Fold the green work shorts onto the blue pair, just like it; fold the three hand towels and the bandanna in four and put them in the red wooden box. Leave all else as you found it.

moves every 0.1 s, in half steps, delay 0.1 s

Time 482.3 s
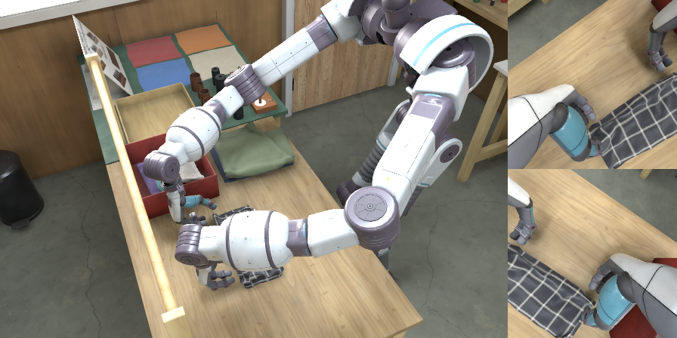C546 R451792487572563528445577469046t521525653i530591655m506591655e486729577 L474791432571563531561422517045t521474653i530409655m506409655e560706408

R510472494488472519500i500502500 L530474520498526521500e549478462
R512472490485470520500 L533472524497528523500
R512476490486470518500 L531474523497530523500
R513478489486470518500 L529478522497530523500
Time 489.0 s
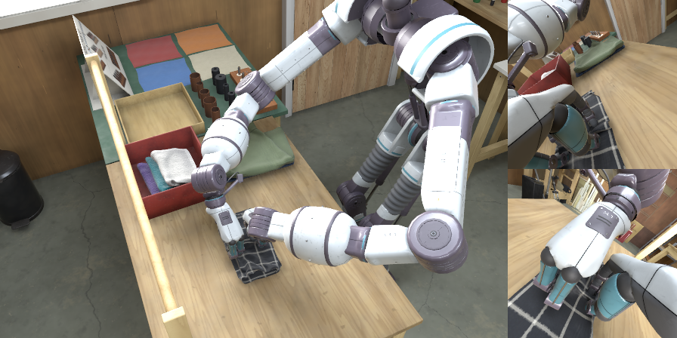C546 R474805460500600500538500407006t521543654i529572655m506566655e494744589 L493803468499600500539500408011t522461653i530428654m506431655e594713395

Rt500507499i500493499m500494499 Lt500496500i500504500m500505500
Rt500507498m500497498 Lt500496500i500504500m500505500
Rt501517495i500488496m500493497 Lt500495500i500505500m500505500
R497508501t503526490i500483493m501491495 Lt500493500i500506500m500505500
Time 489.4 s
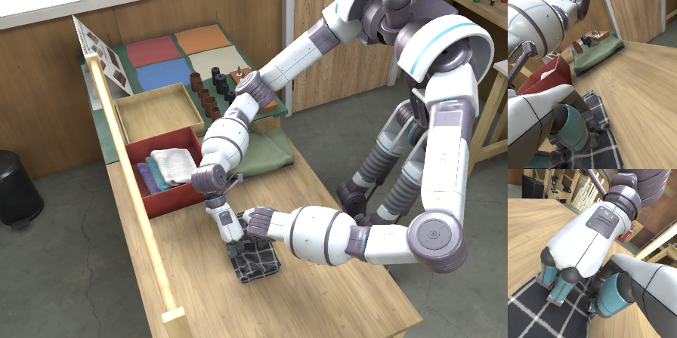C546 R474805460500600500538500407000t521546654i529569655m506563655e494744589 L493803468499600500538500408007t522460654i530431655m506435655e594713395

Rt503528489i499481492m501490495 Lt500497499i500506499m500504499
L501508498t500495499i500506499m500502499
Lt501486496i499507497m500505497
Lt502476493i499512495m501508496
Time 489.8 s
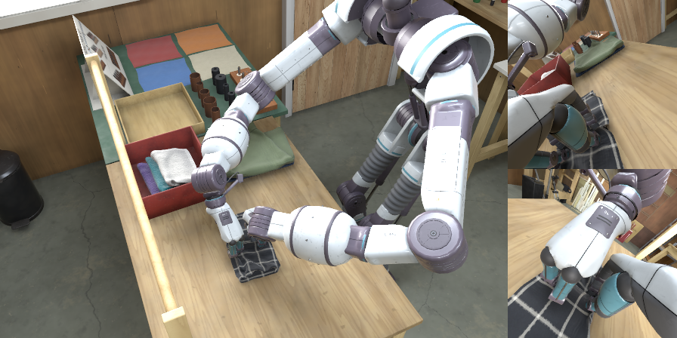C546 R474805460500600500538500407000t522547654i528568655m506563655e493744589 L493803468499600500538500408002t521459654i530436655m506438655e594713395

Lt503470489i499516492m501510495
hold
hold
L502508501
R497508501
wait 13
L502510501
hold
L502508501
hold
hold
hold
hold
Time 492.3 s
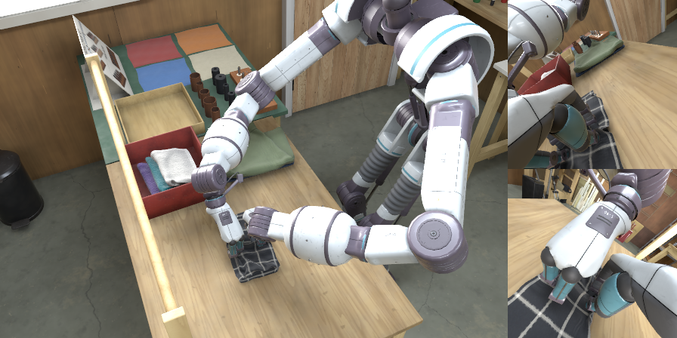C546 R474805460500600500538500407000t522547654i528568655m506563655e493744589 L493803468499600500538500408000t521456653i529437654m506438655e594713395

R497500501500500500500 L502502501501500498500
R496494503 L500494500
R496482503 L500484500
R497472501498498499500 L502474501501500498500
R500468500 L502470501
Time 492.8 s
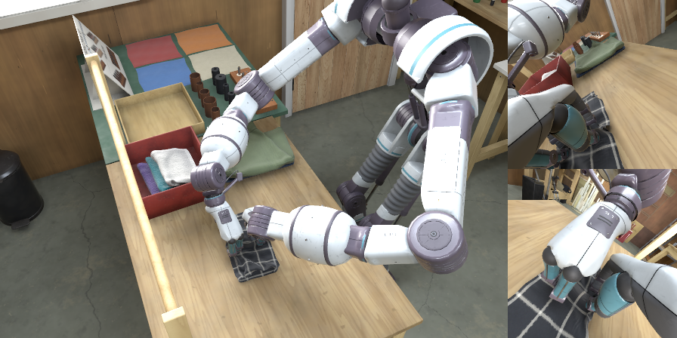C546 R473801460500600500538500408000t522547654i528567655m506562655e493743590 L492800468500600500538500408000t521456653i529437654m506438655e594712394

R500470500 L503470499
R500472500 L501474498
R498476499 L500476500
R497482501 L500482500
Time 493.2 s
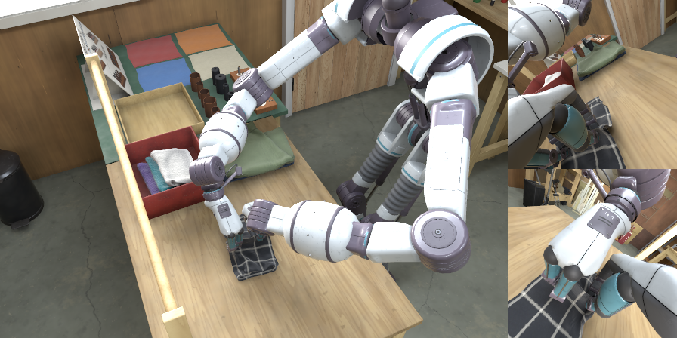C546 R474796460500600500539500408000t522547654i528567655m506562655e491741590 L493795468500600501538500408000t521456653i529437654m506438655e595709394

R500486500 L500486500
R500492500
hold
hold
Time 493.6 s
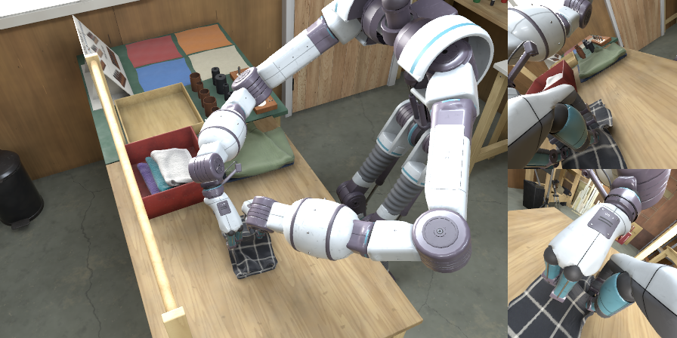C546 R474794460500600500539500408000t522547654i528567655m506562655e491741591 L492793468500600501538500408000t521456653i529437654m506438655e595709393

R500492500 L502492501
R500482500 L502482501
R500470500 L501470498e501480494
R500466500 L502464501
R500462500502502501500 L500460500498500499500
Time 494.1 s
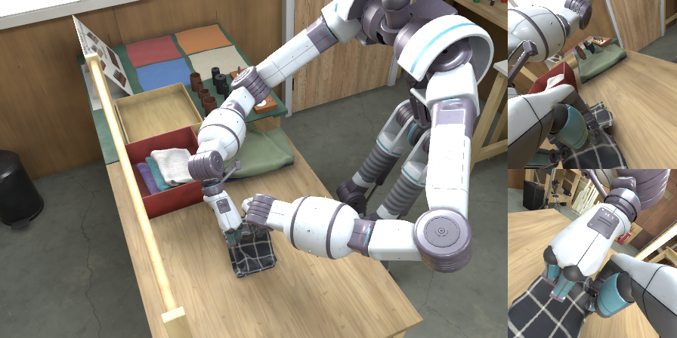C546 R474789460500600499539499408000t522547654i528567655m506562655e490739591 L493788468500600501538500408000t521456653i529437654m506438655e595706392

R501462498 L502464501
R501464498 L501464498
R500466500 L501466498500500500500
R500474500 L500474500
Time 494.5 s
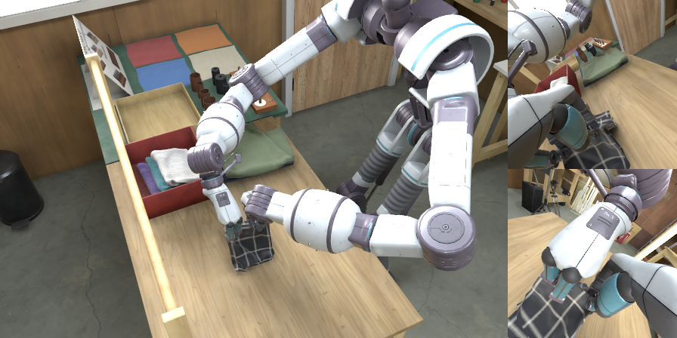C546 R474782460500600500538500407000t522547654i528567655m506562655e488736591 L493781468501600500538499408000t521456653i529437654m506438655e596703391

R498482499 L500482500
R500492500 L500492500
hold
hold
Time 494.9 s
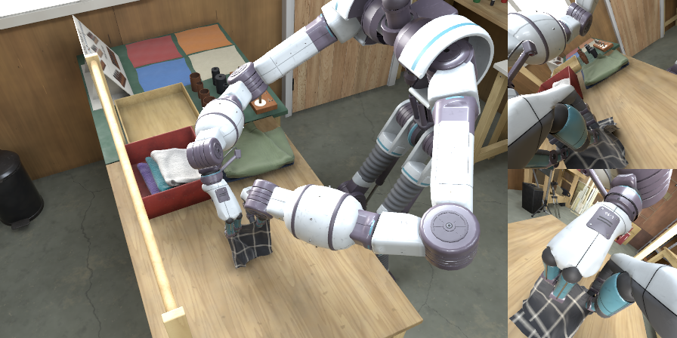C546 R474778460500600500538500407000t522547654i528567655m506562655e487735591 L493777468500600500538499408000t521456653i529437654m506438655e596702391

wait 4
R498488499e493488501 L500486500
R498474499 L500472500
R497456501 L499456502
R498448504 L498450504
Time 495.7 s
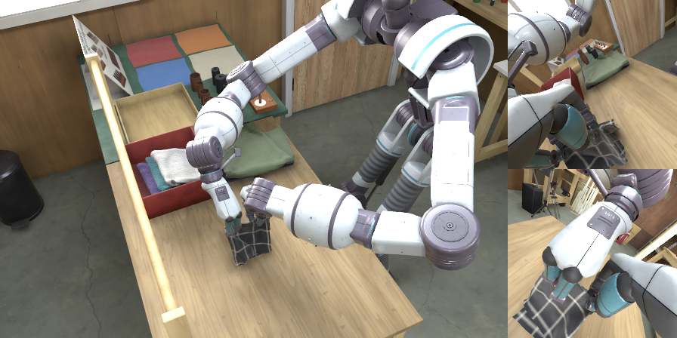C546 R473775460500600500538500407000t522547654i528567655m506562655e486733591 L492774467500600500538499408000t521456653i529437654m506438655e596700390

R495442504 L495442504502500501500e498478495
R490442506 L490442506e493474496
R484450514 L485448512
R477454522 L477454522
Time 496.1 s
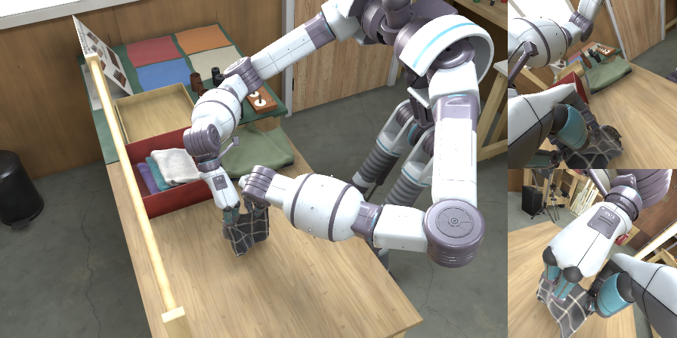C546 R473765461500600500538500407000t522547654i528567655m506562655e484729591 L492764468500600500538500408000t521456653i529437654m506438655e596697390

R472464533 L474464534
R467468537 L468470540
R467476537 L467476537
R471482535 L471482535
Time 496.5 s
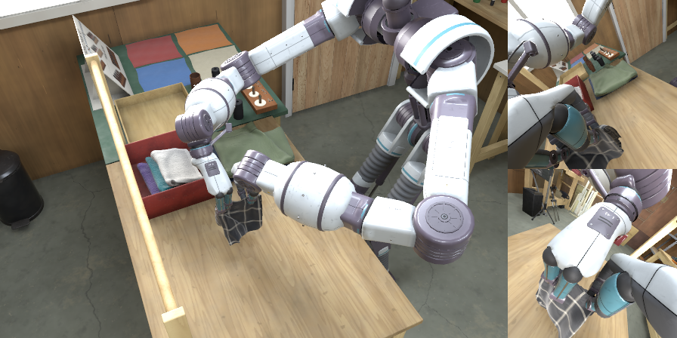C546 R467757466499600500538500407000t522547654i528567655m506562655e481725595 L486756474500600500538500408000t521456653i529437654m506438655e589696391

R477488527 L477488527
R483492520 L484492519499500502500
R490498511
L498498504
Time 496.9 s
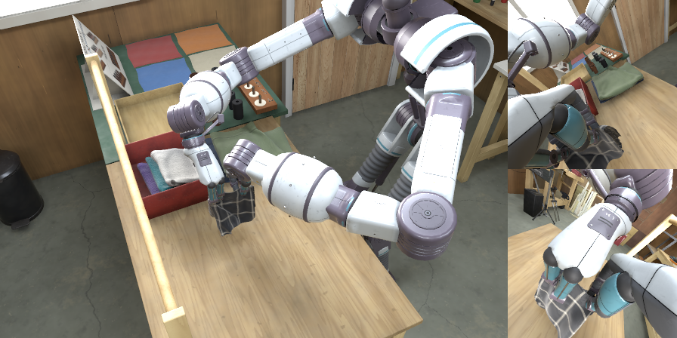C546 R462754472500600500538500407000t522547654i528567655m506562655e480724600 L481753480500600500538500407000t521456653i529437654m506438655e581696394

hold
L500500500
hold
hold
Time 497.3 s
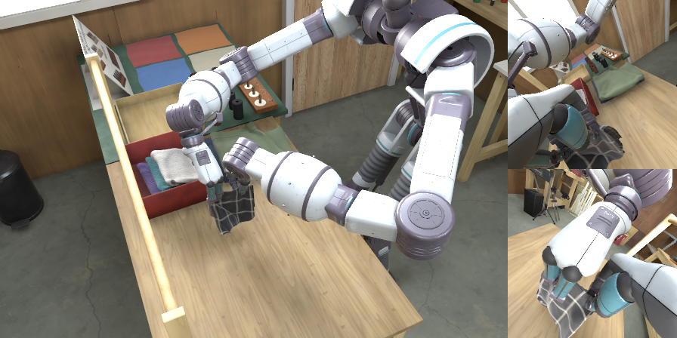C546 R462754472500600500538500407000t522547654i528567655m506562655e480724599 L481753480500600500538500407000t521456653i529437654m506438655e581696394

hold
hold
R489500503 L489500503
R476500508 L474500507e475496510
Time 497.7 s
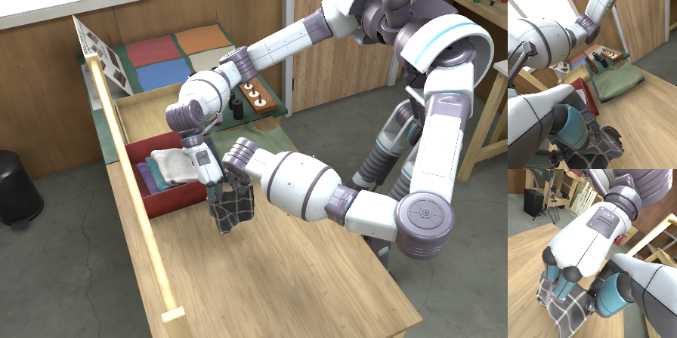C546 R462754473500600500538500407000t522547654i528567655m506562655e480724599 L481753480500600500538500407000t521456653i529437654m506438655e581696394

R460500513 L459500515e460498516
R450502519 L450502519e451502522
R445502524 L448504523e449506525
R446500526498498499500 L447502524
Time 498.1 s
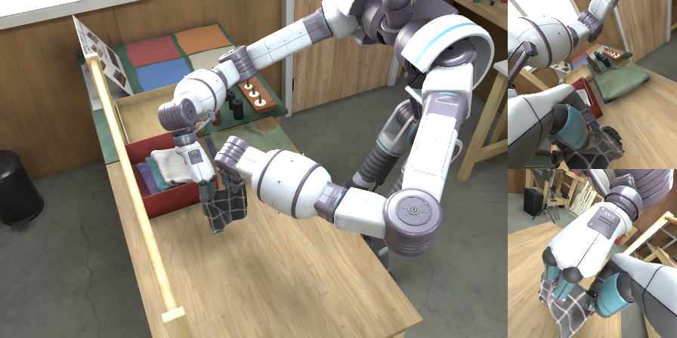C546 R454755475500600500538500407000t522547654i528567655m506562655e479722600 L472753483500600500538500407000t521456653i529437654m506438655e572697398

R450500528 L450500528
R452504532 L452504532
R453504534e494486517 L453504534
R454502537 L456504538498500499500
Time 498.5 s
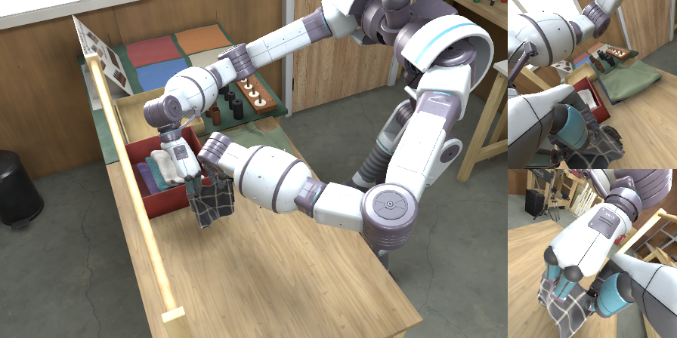C546 R443755481501600499539499408000t522547654i528567655m506562655e478720602 L462754489500600500538500407000t521456653i529437654m506438655e562698404

R458504542 L458504542
R460504543 L460504543e453498534
R463504546498500499500 L464504544497500501500
R467504546 L467504546
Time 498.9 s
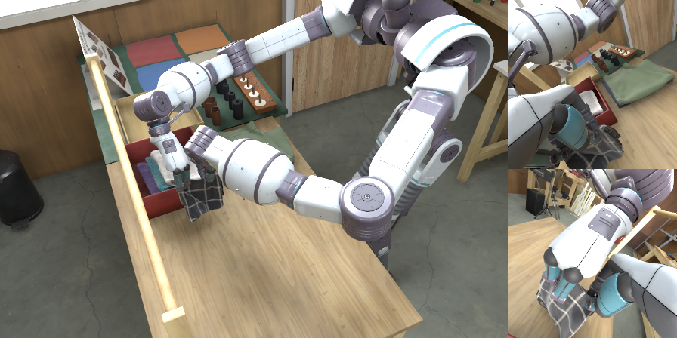C546 R435756489500600499539499408000t522547654i528567655m506562655e478719606 L453755497501600499538499407000t521456653i529437654m506438655e552698411

R472510551496500498500 L472508551496500500500
R475512553495500497500 L475510553495500497500
R476514555492500498500 L477512553492500498500e455492540
R479516554492500498500 L481516555492500498500e457492541
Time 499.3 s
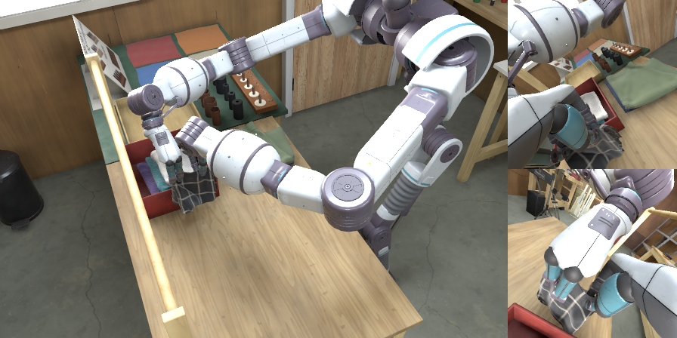C546 R429757499502600496539495408000t522547654i528567655m506562655e479721613 L448756507502600496538496407000t521456653i529437654m506438655e542698419

R479518554493500496500 L480518553492500498500e458496542
R481518551493500496500 L480520553492500498500e458500546
R478522552493500496500 L480520553492500498500e460500547
R478520552492500498500 L480520553492500498500e461498550
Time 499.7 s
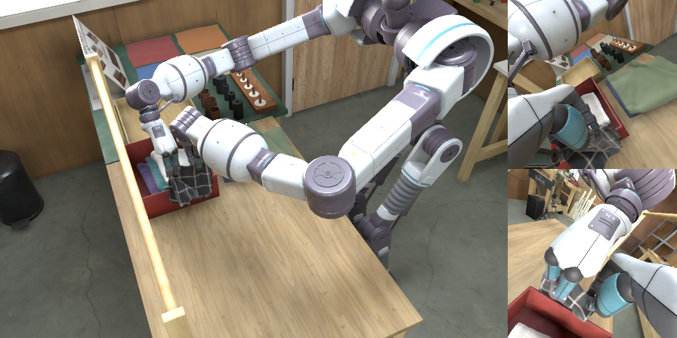C546 R425761510504599490539490408000t522547654i528567655m506562655e481723621 L443760517504599491538490408000t521456653i529437654m506438655e534697429

R478522552493500496500 L480520553492500498500e463500551
R481520551493500496500 L480520553492498498500e463500551
R482522547495500497500 L482520547495500497500e466500548
R483520543496500498500 L485518542495500497500
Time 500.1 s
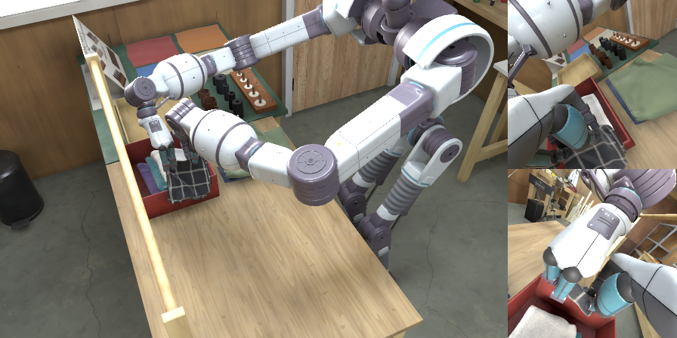C546 R421765520507599485538484409000t522547654i528567655m506562655e483726626 L439764528506599485538484409000t521456653i529437654m506438655e526697439

R485512533496500498500 L486512531496500500500
R491510522496500498500 L490510524
R496508512 L496508512498500499500
R498502504
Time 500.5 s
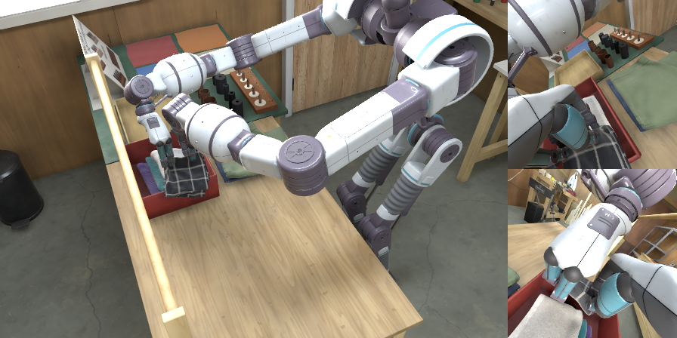C546 R418768526508598482538481409000t522547654i528567655m506562655e484727628 L437767534507598483537481409000t521456653i529437654m506438655e523698445

hold
hold
hold
hold
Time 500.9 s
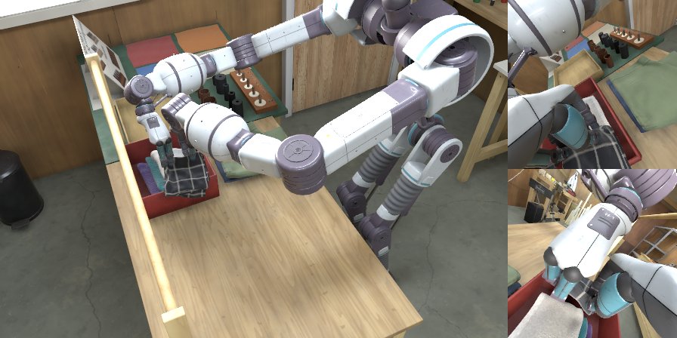C546 R418768526508598482538481409000t522547654i528567655m506562655e484726628 L437767534508598482537481409000t521456653i529437654m506438655e522698445

hold
R495504509498500499500 L495504509
R491510518496500500500 L493508519497500501500
R486516531494500499500 L488516532494500499500
R483520538494500499500 L484518539492500498500
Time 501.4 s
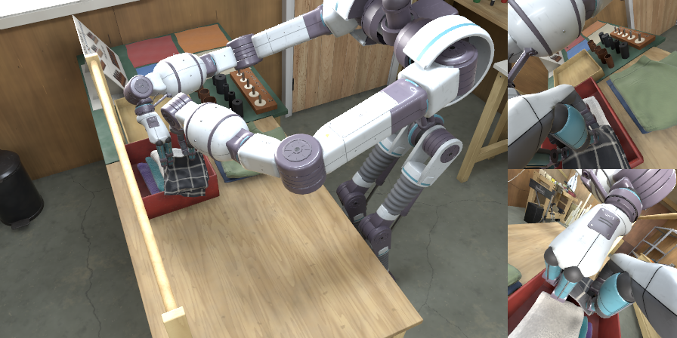C546 R417769527508598481538480410000t522547654i528567655m506562655e485727629 L436768535508598482537480409000t521456653i529437654m506438655e522698446

R481520542493502496500e504500513 L483520543493500496500
R481522542493502496500 L482520540492500498500
R482522540495500497500 L482522540494500499500
R483524538494500499500 L482522540494500499500
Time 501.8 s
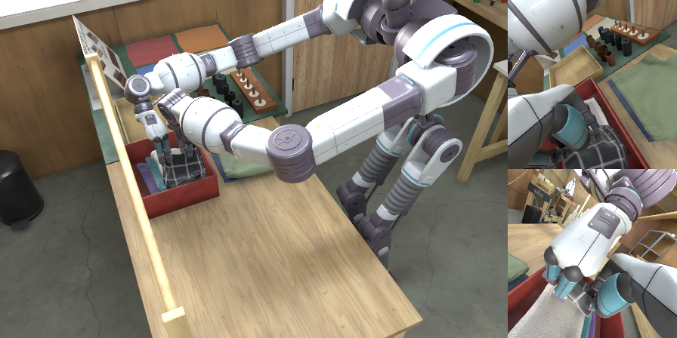C546 R413773536510597476537474411000t522547654i528567655m506562655e486728632 L432772544510597476537474411000t521456653i529437654m506438655e515699460

R481522537494500499500 L483522538494500499500
R480522539495500497500 L482520540494500499500e481498555
R483522538496500498500 L483522541494500499500e481498558
R483524536496500498500 L483522538494500499500e485502560
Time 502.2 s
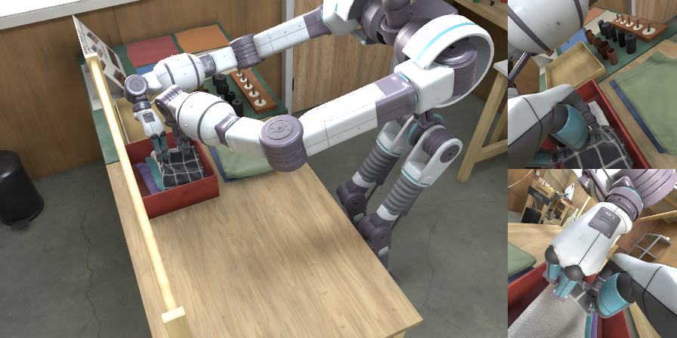C546 R410777543511595472536470412000t522547654i528567655m506562655e487729632 L429776551511596473536471412000t521456653i529437654m506438655e513700468

R484520536496500500500 L484522535e488506554
R484518530496500498500 L486520531496500500500
R489516526496500498500 L490516524
R492510516 L492508520498500499500
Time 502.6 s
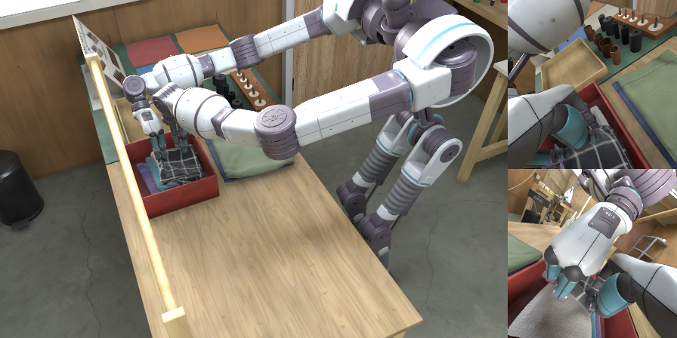C546 R406782551513594469536466413000t522547654i528567655m506562655e486729631 L425781558512594469536467413000t521456653i529437654m506438655e509701482

R495508511 L495504509498500499500
hold
hold
hold
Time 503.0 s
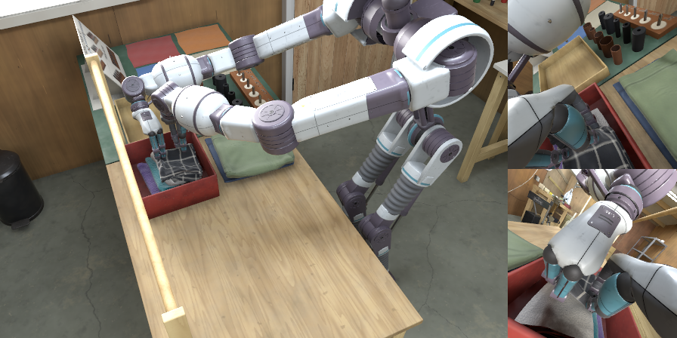C546 R405783552513594468536466413000t522547654i528567655m506562655e486729631 L424782560513594468536466413000t521456653i529437654m506438655e509701485

hold
R500500500
hold
Ri501483493 Lt504473490i499516493
Rt501516493i501492496m500499497 Lt503483494i500506497m500501497
Rt500496498i501510500m499514499 Lt502502498i501489500m499484501
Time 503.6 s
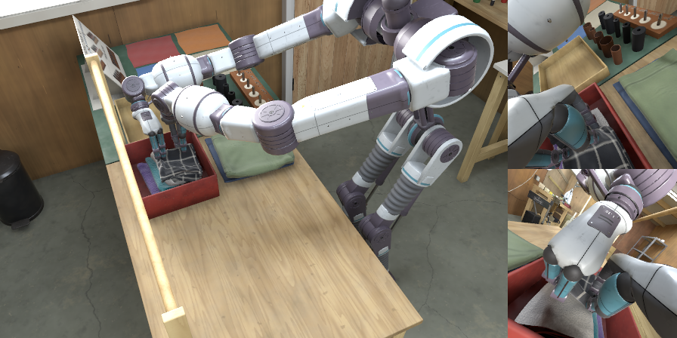C546 R406783552513594468536466413000t522547654i529567655m506562655e486729631 L424782560513594468536466413000t520456653i528437654m506438655e509701484

Rt499481500i501519500m500521500 Lt501516500i502478501m500478501
Rt499478501i501521500m500518500 Lt501520501i500480501m500483500
Rt499484501i500512500m500514501 Lt500514501i500485500m500487499
Rt500495500
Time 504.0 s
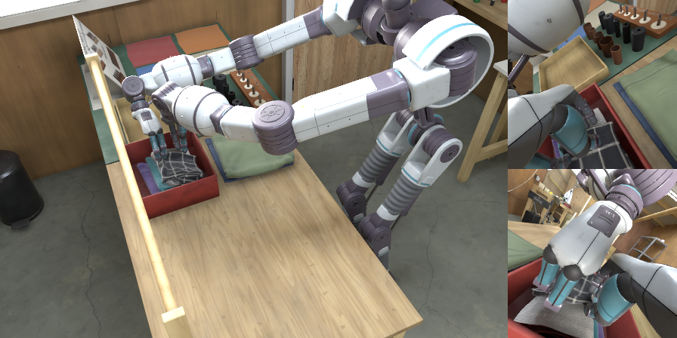C546 R405783552513594468536466413035t521530653i530587654m506583654e486729631 L424782560513594468536466413034t522470653i530416655m506417655e509701484

Li500498500m500496500
Rm500501500
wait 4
R500498500
L499498502
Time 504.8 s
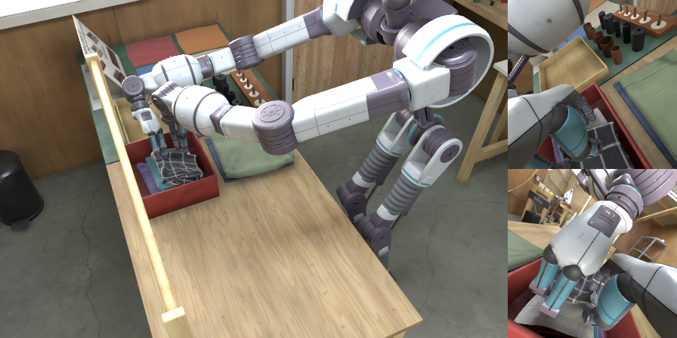C546 R405783552513594468536466413040t521528653i530588654m506588655e486729631 L424782560513594468536466413041t522473653i530412655m506411655e509701484

R499496502
R499496502 L499496502
R499496502 L500496500
R500496500 L500494500
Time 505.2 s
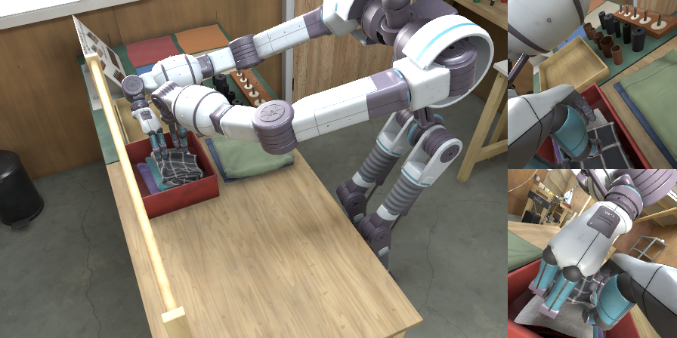C546 R405782552513594468536466413040t521528653i530588654m506588655e486728631 L424781560513594468536466413041t522473653i530412655m506411655e509700485

R499494502 L500494500
R499492502 L499494502
R499492502 L498492504
R499492502 L498490504
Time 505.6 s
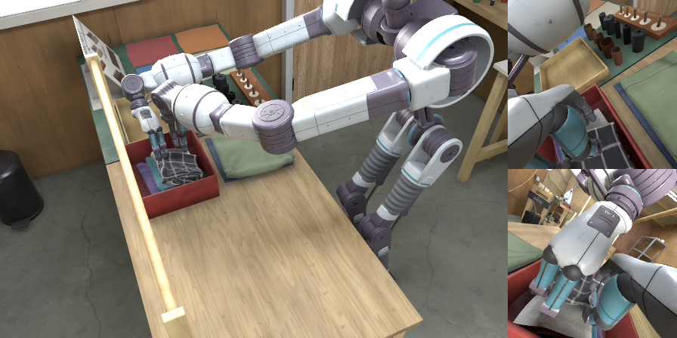C546 R405781553513594468536466413040t521528653i530588654m506588655e486728632 L424780560513594468536466413041t522473653i530412655m506411655e509700485

R500490504 L498488504
R500486504 L499488502
R498484504 L500486504
R498482504 L500482504
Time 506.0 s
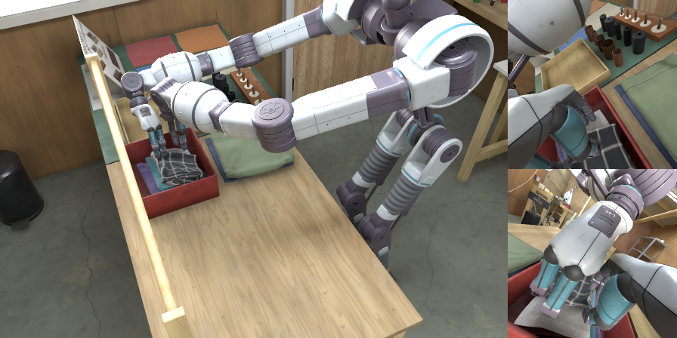C546 R405779553513594468536466413040t521528653i530588654m506588655e486728632 L424778561513594468536466413041t522473653i530412655m506411655e508699485

R498480504 L497482505
R499482506 L497482505
R497482505 L497484505
R498486504 L498484504
